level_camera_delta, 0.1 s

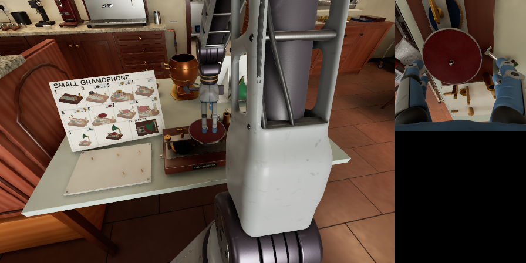R 43 409 530, 2 100 -5, -1 5 100, 126, tips 18 -77 145, 18 76 145, -18 76 146, -18 -77 145. Base. Head -41 42. Camera 569, 0 67 74, 100 0 0

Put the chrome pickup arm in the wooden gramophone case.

R507499534494532493494t500508502i500488501m500489501r500511501 B500500500
